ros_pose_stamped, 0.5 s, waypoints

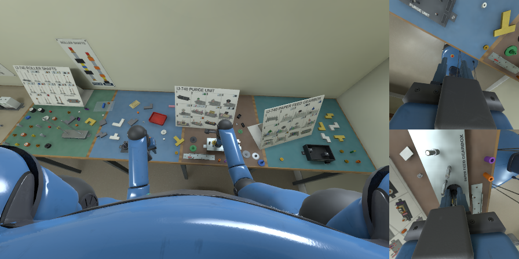R 483 -136 872, 0 0 -100, -100 1 0, 16. L 375 265 960, 0 0 -100, 30 -95 0, 33. Base. Camera 97 3 1726, 50 2 -87, 5 -100 0
right_pose: {position: {x: 0.4825, y: -0.1360, z: 0.8720}, orientation: {x: -0.704, y: 0.711, z: 0.001, w: 0.001}}
right_gripper: {position: 0.0164}
left_pose: {position: {x: 0.3752, y: 0.2648, z: 0.9596}, orientation: {x: -0.989, y: -0.151, z: -0.001, w: 0.000}}
left_gripper: {position: 0.0335}
base: {forward: 0.0000, left: 0.0000, turn_left: 0.000}

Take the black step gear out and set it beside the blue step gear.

right_pose: {position: {x: 0.4824, y: -0.1359, z: 0.8996}, orientation: {x: -0.704, y: 0.711, z: -0.002, w: 0.001}}
right_gripper: {position: 0.0000}
left_pose: {position: {x: 0.3753, y: 0.2648, z: 0.9596}, orientation: {x: -0.989, y: -0.150, z: -0.001, w: 0.000}}
base: {forward: -0.0009, left: -0.0005, turn_left: 0.000}
